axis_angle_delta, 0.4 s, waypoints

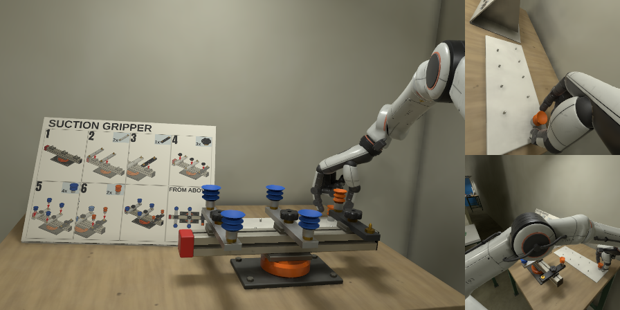R 685 -426 44, 0 1 -100, 90 43 0, 25, tips 21 34 176, 22 99 178, 9 62 106, -14 57 93, -30 56 85. Base. Camera -34 497 363, 78 -60 -16, -60 -80 6

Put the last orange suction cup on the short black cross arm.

position: 0.0 0.0 0.0; rotation: -0.74 -0.32 0.59 0.6; gripper: 2.0; thumb: 0.0 0.5 0.1; index: 0.0 -0.6 0.0; middle: 0.0 0.0 0.0; ring: 0.0 0.0 0.0; little: 0.0 0.0 0.0
base: 0.0 0.0 0.0
